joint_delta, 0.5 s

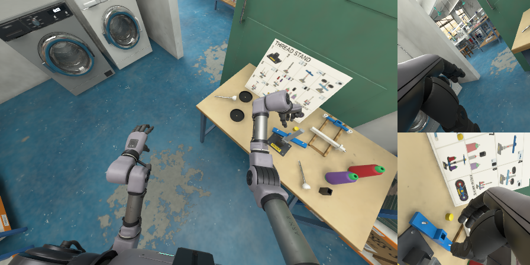R joints 41 -2 60 -47 -87 15, 607 -391 133, -39 -49 -78, 84 -53 -9, 36, tips 15 21 125, 23 72 126, 5 72 125, -11 40 66, -27 38 59. L joints -22 2 137 -5 -53 5, 408 292 119, 43 6 -90, -90 -4 -43, 96, tips 15 12 123, 26 -105 124, 5 -106 125, -16 -106 122, -40 -102 103. Torso joints 369. Base. Head 9 67. Camera 218 9 739, 39 6 -92, 16 -99 0

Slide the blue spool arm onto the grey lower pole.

R496579584726495493504t500498500i500502500m500503500r500500500l500500500 L500499500499500499500t500500500i500500500m500500500 B500500500
